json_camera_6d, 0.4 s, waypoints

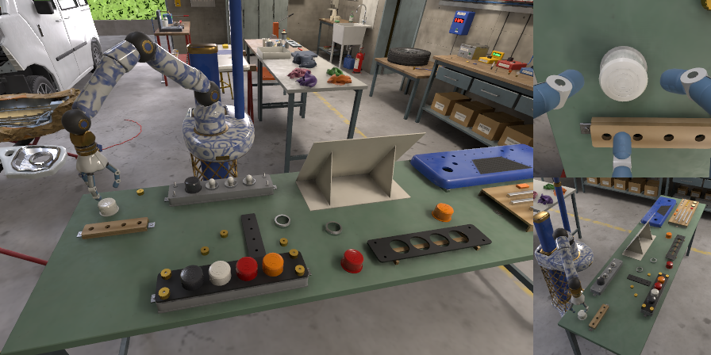R -576 40 996, -3 83 56, 95 20 -24, 71, tips 0 -43 146, 38 22 146, -38 22 147. Base. Camera 700, 1 -82 -57
{"arm": {"position": [-0.576, 0.040, 0.996], "rotation": [0.310, -0.529, 0.790, 0.950, 0.197, -0.241], "gripper": 0.071, "thumb": [0.000, -0.043, 0.146], "index": [0.038, 0.022, 0.146], "middle": [-0.038, 0.022, 0.147]}, "base": [0.000, 0.000, 0.000]}

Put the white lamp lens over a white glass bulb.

{"arm": {"position": [-0.575, 0.093, 1.024], "rotation": [0.310, -0.529, 0.790, 0.950, 0.197, -0.241], "gripper": 0.071, "thumb": [0.000, -0.044, 0.146], "index": [0.038, 0.022, 0.146], "middle": [-0.038, 0.022, 0.147]}, "base": [0.000, 0.000, 0.000]}
